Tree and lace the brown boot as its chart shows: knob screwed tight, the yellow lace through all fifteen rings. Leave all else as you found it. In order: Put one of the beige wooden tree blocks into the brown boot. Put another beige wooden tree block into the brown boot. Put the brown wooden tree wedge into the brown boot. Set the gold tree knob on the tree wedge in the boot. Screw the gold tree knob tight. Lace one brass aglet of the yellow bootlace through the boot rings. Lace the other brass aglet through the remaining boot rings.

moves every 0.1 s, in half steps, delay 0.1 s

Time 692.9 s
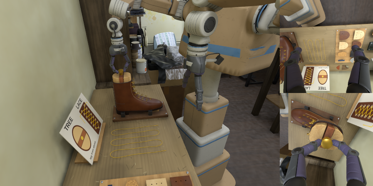C531 R472587454501600500406501465023t500481645i500520646e496501500 L545578371500600500508500400126t500575646i500426647e580499334

hold
R503496502500500500500
hold
Rt500523490i500465482
Rt500508497i500487496
Rt500499500i500501500
Rt500497500i500503500
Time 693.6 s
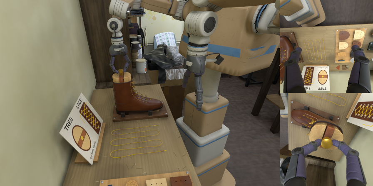C531 R472587454500600500406500465024t500480645i500521646e495501500 L545578371500600500508500400126t500575646i500426647e580499334

Rt500496500i500505500
Rt500492500i500507500
Rt500493500
Ri500503500
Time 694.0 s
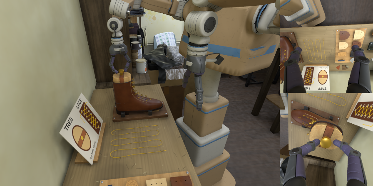C531 R473587454500600500406500465036t500474646i500527647e495501500 L545578371500600500508500400126t500575646i500426647e580499334

R502498501500494500500t500499500
R502498501500458500500e507488490
R503496502500420500500
R505496504500396500500
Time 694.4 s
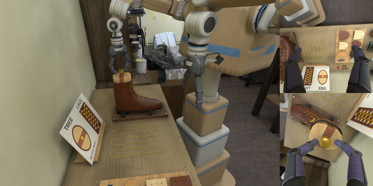C531 R472587454500600500416500445041t500471646i500529647e496500500 L545578372500600500508500400126t500575646i500426647e580499334

R504498501498390499500
R502498501498386499500
R503498502500384500500
R503498502499382502500e502498494
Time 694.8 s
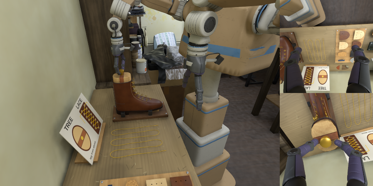C531 R472587454501600500484500401041t500471646i500529647e497496499 L545578371500600500508500400126t500575646i500426647e580499334

R503496502500384500500
R503498502500386500500e500504493
R503498502500382500500e498508496
R503498502500384500500e498508496
